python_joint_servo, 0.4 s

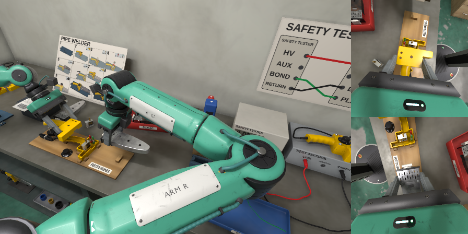R joints 105 69 -94 126 -77 81 -12, 468 -274 134, 9 23 -97, 93 -37 0, 56. L joints 99 22 -99 93 125 -58 129, 550 -73 104, -22 -55 -81, -93 37 0, 67. Torso joints 519. Camera -12 -457 599, 79 -3 -62, 0 -100 6
right.servo_j([1.836, 1.211, -1.636, 2.192, -1.341, 1.416, -0.205])
right.gripper.move(0.056)
left.servo_j([1.719, 0.384, -1.730, 1.620, 2.181, -1.014, 2.251])
left.gripper.move(0.067)
torso.move(0.519)

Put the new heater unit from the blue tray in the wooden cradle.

right.servo_j([1.729, 1.016, -1.683, 2.148, -1.481, 1.287, -0.065])
right.gripper.move(0.046)
left.servo_j([1.720, 0.383, -1.731, 1.623, 2.179, -1.012, 2.253])
left.gripper.move(0.057)
torso.move(0.520)
